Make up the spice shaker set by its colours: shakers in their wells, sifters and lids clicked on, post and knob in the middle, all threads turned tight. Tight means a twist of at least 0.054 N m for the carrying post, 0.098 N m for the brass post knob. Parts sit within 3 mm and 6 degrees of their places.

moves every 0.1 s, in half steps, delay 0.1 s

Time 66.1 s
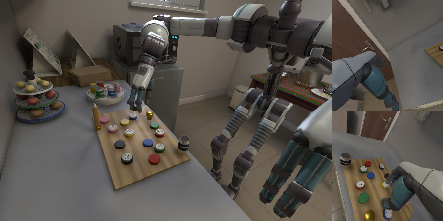C532 R488587406500600500461500408053t522521653i529594654m505594654e498521546 L564555301500600500578500562119t522514652i530370654m506370654e692541308

R593502424e479516421
R591500424499496499500e482514419
R591500424
R591500424500498500500
R590504427500498500500e491516405
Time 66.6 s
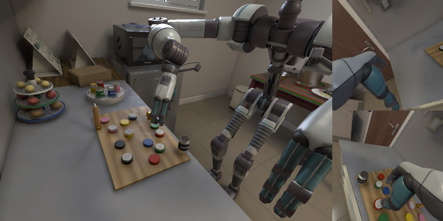C532 R511588387501600500463500407053t522521653i529594654m505594654e493524526 L564555301501600500578500562119t522514652i530370654m506370654e692541308

R585504432e495512409
R570504443499498501500
R555510457
R532512473
R517512486
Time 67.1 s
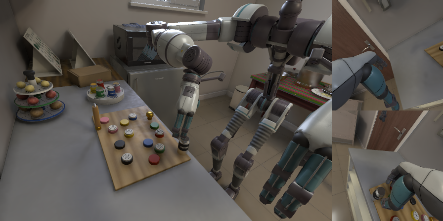C532 R529589372500600500464500407053t522521653i529594654m505594654e492528504 L564556301501600500578500562119t522514652i530370654m506370654e692541308

R506508495
hold
R500502500
hold
hold
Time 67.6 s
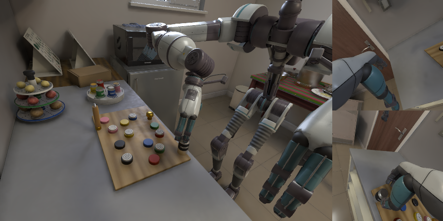C532 R531591371500600500464500407053t522521653i529594654m505594654e492530501 L564555301500600500578500562119t522514652i530370654m506370654e692541308

hold
R500506500
R500514500
R503526500
R500534500t500502500m500498500e501512499
R500540500t500505500i500496500m500496500
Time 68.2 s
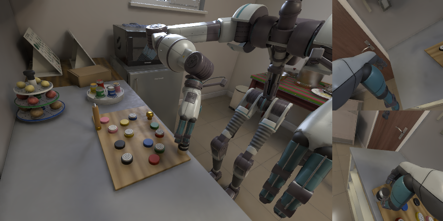C532 R531594371500600500464500407053t522521653i529594654m505594654e492532501 L564555301500600500578500562119t522514652i530370654m506370654e692541308

R500536500
R500526500t500500501i500501500m501500500
R500516500t500505500i500498500m500498500
Rt499500500i500500501m500499500
Rt500503499i500499500
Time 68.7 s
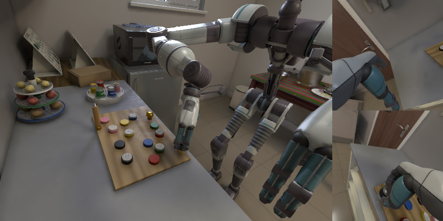C532 R531601371500600500464500407044t522527653i529591654m506590654e493535501 L564555301500600500578500562119t522514652i530370654m506370654e692541308

Rt500499500i500499500
Rt500503500i500497500m500497500
Rt500503500i500496500m500495500
Rt500504500i500495500m500495500
Rt500503500i500495500m500495500
Rt500498500i500499500m500495500
Rt500504499i500497499m500499499
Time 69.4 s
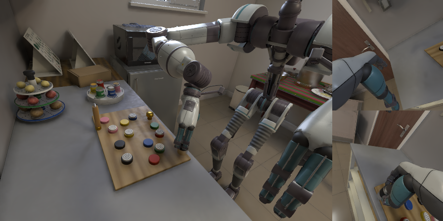C532 R531601371500600500464500407035t522530653i529586655m506585655e493535501 L564555301500600500578500562119t522514652i530370654m506370654e692541308

R500502500t501517496i500491497m500497498
Rt502528492i500484495m500494497
Rt503529491i500482495m500491497
Rt503528492
hold
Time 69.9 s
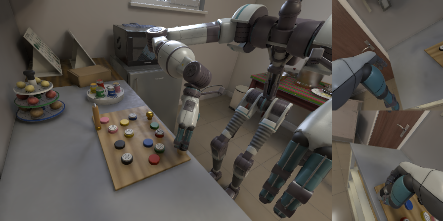C532 R531602371500600500464500407031t521532652i530585654m505583654e493535501 L564555301500600500578500562119t522514652i530370654m506370654e692541308

Rm501491497
Ri499481495
hold
R500496500
R499490501
R496478504
R491470511
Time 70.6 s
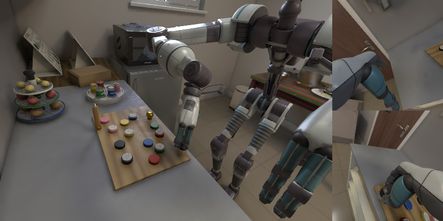C532 R531600371500600500464500407031t521532653i529585654m506583654e493535501 L564555301500600500578500562119t522514652i530370654m506370654e692541308

R473460530e494468538
R454458553500498500500e495462571
R434464575e498462600
R425476589501498499500e504468613
R422482592e511472615
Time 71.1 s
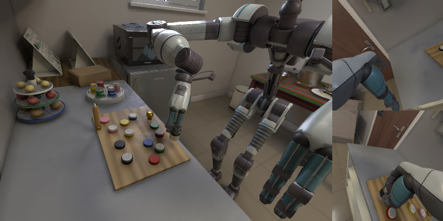C532 R520592383500600500465499406031t521532653i529585654m506583654e492528514 L564556301500600500578500562119t522514652i530370654m506370654e692541308

R423484591500498500500e517474612
R422486589500498500500e521474608
R420486590e526474604
R420484590501498499500
R422486592
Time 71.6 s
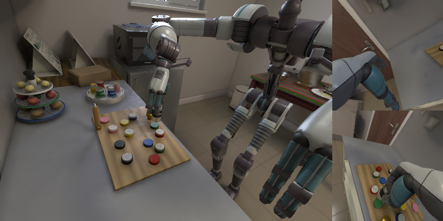C532 R501588406500600500466500406031t521532653i529585654m506583654e496521542 L564555301500600500578500562119t522514652i530370654m506370654e692542308

R422486592500498500500
R420486590
R422486592500498500500e538480574
R423486591e537480566
R420484590e536484559
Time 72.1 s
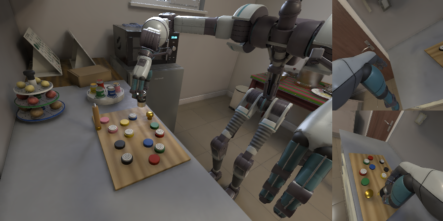C532 R481584429500600499468499405031t521532653i529585654m506583654e506517565 L564555301500600500578500562119t522514652i530370654m506370654e692541308

R423488591501498499500e535490555
R420486590e534490551
R422486592e530494541
R423486591501498501500e527496535
R423484591e524490532
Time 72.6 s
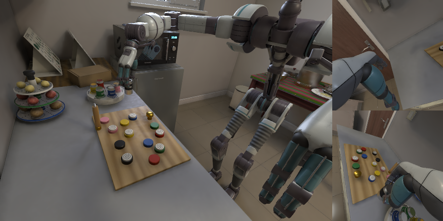C532 R461581452501600500470500405031t521532653i529585654m506583654e514514578 L564555301500600500578500562119t522514652i530370654m506370654e692542308

R423488591
R422486589500498500500
R422484589
R422488592
R423496591503498500500
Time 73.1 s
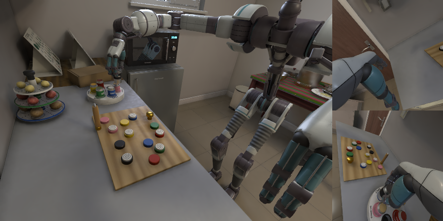C532 R441577475500600499472499404031t521532653i529585654m506583654e520513585 L564555301500600500578500562119t522514652i530370654m506370654e692542308

R427508586
R442536567
R460560545
R479570522
R493564507
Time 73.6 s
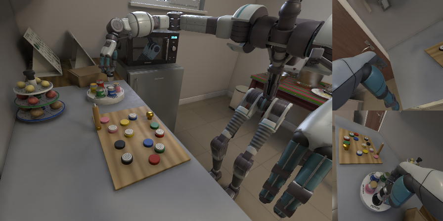C532 R426585492501600500473500404031t521532653i529585654m506583654e519515584 L564555301500600500578500562119t522514652i530370654m506370654e692542308

R500548500
R501530499
R501512499
Rt504528491e500492500
R501502501
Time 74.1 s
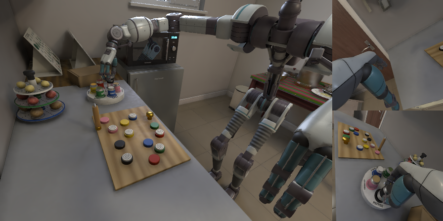C532 R426594492500600500472500404031t521532653i529585654m506583654e518517583 L564555301500600500578500562119t522514652i530370654m506370654e692542308

hold
hold
hold
hold
R501502499
R503508497
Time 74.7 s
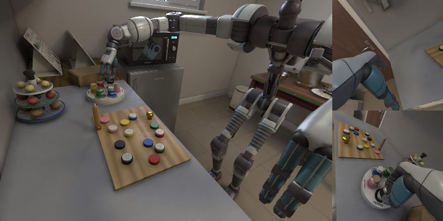C532 R426594492500600500472500404031t522532652i529585654m506583654e518516583 L564555301500600500578500562119t522514652i530370654m506370654e692541308

R503512497
R501514499
R500510500
R500508500
hold
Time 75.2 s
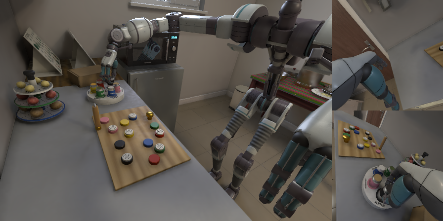C532 R427597492500600500472500404031t522532652i529585654m506583654e518516583 L564555301500600500578500562119t522514652i530370654m506370654e692541308

hold
hold
R499504501
R499510501
R500518500
R500520500
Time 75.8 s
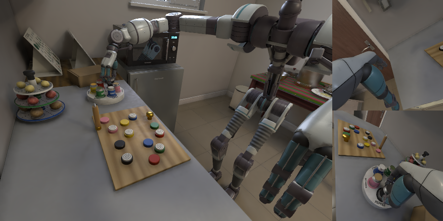C532 R426598492500600500472500404031t522532652i529585654m506583654e518517582 L564555301500600500578500562119t522514652i530370654m506370654e692541308

R500516500
R500510500t503521494i500485496m501493498
R500504500t501507499i500495499m500498500
Rt500499500i500501500m500501500
hold
